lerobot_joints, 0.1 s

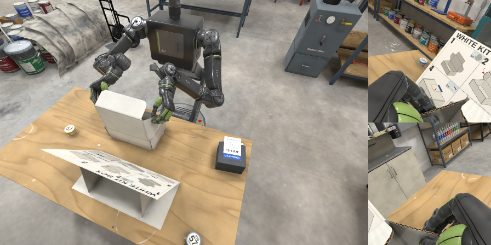R joints 58 28 -52 115 6 -101 130, 588 -130 193, 73 37 -57, 45 -89 0, 0, tips 16 40 124, 21 52 124, 6 52 125, -12 53 121, -28 50 109. L joints 51 22 -41 116 -2 -103 119, 584 140 200, 74 -35 -57, -44 -90 -1, 0, tips 15 -40 124, 19 -52 125, 4 -52 125, -12 -52 121, -27 -50 109. Torso joints 336. Base. Camera 974 425 767, -58 -22 -78, -37 93 1
{"right_j1.pos": 58.4, "right_j2.pos": 27.8, "right_j3.pos": -51.9, "right_j4.pos": 114.5, "right_j5.pos": 5.9, "right_j6.pos": -101.2, "right_j7.pos": 129.5, "right_grip.pos": 0, "right_thumb_x.pos": 16.0, "right_thumb_y.pos": 39.7, "right_thumb_z.pos": 123.7, "right_index_x.pos": 21.4, "right_index_y.pos": 51.8, "right_index_z.pos": 124.1, "right_middle_x.pos": 6.0, "right_middle_y.pos": 52.1, "right_middle_z.pos": 125.2, "right_ring_x.pos": -11.9, "right_ring_y.pos": 53.1, "right_ring_z.pos": 120.7, "right_little_x.pos": -27.6, "right_little_y.pos": 49.6, "right_little_z.pos": 108.9, "left_j1.pos": 51.0, "left_j2.pos": 22.1, "left_j3.pos": -41.4, "left_j4.pos": 115.8, "left_j5.pos": -2.4, "left_j6.pos": -103.0, "left_j7.pos": 118.9, "left_grip.pos": 0, "left_thumb_x.pos": 14.9, "left_thumb_y.pos": -40.2, "left_thumb_z.pos": 123.7, "left_index_x.pos": 19.2, "left_index_y.pos": -52.4, "left_index_z.pos": 124.6, "left_middle_x.pos": 4.0, "left_middle_y.pos": -52.3, "left_middle_z.pos": 125.0, "left_ring_x.pos": -12.3, "left_ring_y.pos": -52.4, "left_ring_z.pos": 120.8, "left_little_x.pos": -27.1, "left_little_y.pos": -49.7, "left_little_z.pos": 109.4, "t1.pos": 336.5, "forward.pos": 0.0, "left.pos": 0.0, "turn_left.pos": 0.0}

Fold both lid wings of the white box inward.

{"right_j1.pos": 59.0, "right_j2.pos": 26.2, "right_j3.pos": -52.3, "right_j4.pos": 113.7, "right_j5.pos": 5.1, "right_j6.pos": -103.4, "right_j7.pos": 130.2, "right_grip.pos": 0, "right_thumb_x.pos": 19.0, "right_thumb_y.pos": 67.2, "right_thumb_z.pos": 110.0, "right_index_x.pos": 19.9, "right_index_y.pos": 38.9, "right_index_z.pos": 117.9, "right_middle_x.pos": 4.5, "right_middle_y.pos": 41.7, "right_middle_z.pos": 120.6, "right_ring_x.pos": -11.9, "right_ring_y.pos": 49.8, "right_ring_z.pos": 119.1, "right_little_x.pos": -27.7, "right_little_y.pos": 49.5, "right_little_z.pos": 108.9, "left_j1.pos": 51.3, "left_j2.pos": 21.1, "left_j3.pos": -42.2, "left_j4.pos": 115.4, "left_j5.pos": -3.8, "left_j6.pos": -104.3, "left_j7.pos": 119.6, "left_grip.pos": 0, "left_thumb_x.pos": 18.7, "left_thumb_y.pos": -68.5, "left_thumb_z.pos": 109.5, "left_index_x.pos": 19.5, "left_index_y.pos": -38.2, "left_index_z.pos": 118.2, "left_middle_x.pos": 4.7, "left_middle_y.pos": -43.1, "left_middle_z.pos": 120.4, "left_ring_x.pos": -11.9, "left_ring_y.pos": -50.2, "left_ring_z.pos": 119.9, "left_little_x.pos": -27.9, "left_little_y.pos": -50.5, "left_little_z.pos": 109.3, "t1.pos": 336.5, "forward.pos": 0.2, "left.pos": 0.1, "turn_left.pos": 0.0}
